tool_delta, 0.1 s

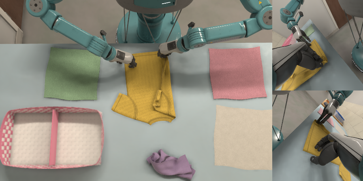R -53 1247 435, 2 100 -1, 98 -2 -18, 32, tips 15 24 124, 21 70 125, 4 70 126. L 135 1231 474, -2 100 0, 99 2 10, 0, tips 15 -37 125, 21 -51 126, 5 -50 125. Base. Camera 2042, 0 97 23, 100 0 0

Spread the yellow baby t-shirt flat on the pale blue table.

R500500501500500500501t500500500i500500500m501501500 L500512500502499501500t504465483i497523489m499509495 B500500500
